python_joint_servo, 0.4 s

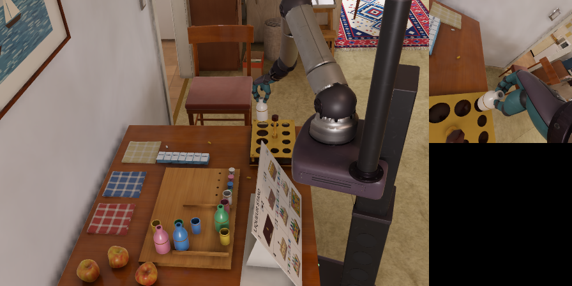R joints 52 58 -10 89 -91 -29 63, 424 -440 186, 0 0 -100, 95 -31 0, 14, tips 15 33 124, 23 63 125, 6 61 124, -10 43 56, -22 42 51. Torso joints 837. Base. Camera -72 1106 1200, 34 -72 -61, -92 -38 -7
arm.servo_j([0.905, 1.020, -0.174, 1.555, -1.585, -0.511, 1.099])
arm.gripper.move(0.014)
arm.move_thumb(0.015, 0.033, 0.124)
arm.move_index(0.023, 0.063, 0.125)
arm.move_middle(0.006, 0.061, 0.124)
arm.move_ring(-0.010, 0.043, 0.056)
arm.move_little(-0.022, 0.042, 0.051)
torso.move(0.837)
base.move(0.000, 0.000, 0.000)

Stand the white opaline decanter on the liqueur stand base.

arm.servo_j([0.922, 1.063, -0.165, 1.530, -1.547, -0.510, 1.048])
arm.gripper.move(0.001)
arm.move_thumb(0.017, 0.048, 0.119)
arm.move_index(0.022, 0.053, 0.122)
arm.move_middle(0.006, 0.055, 0.122)
arm.move_ring(-0.010, 0.043, 0.055)
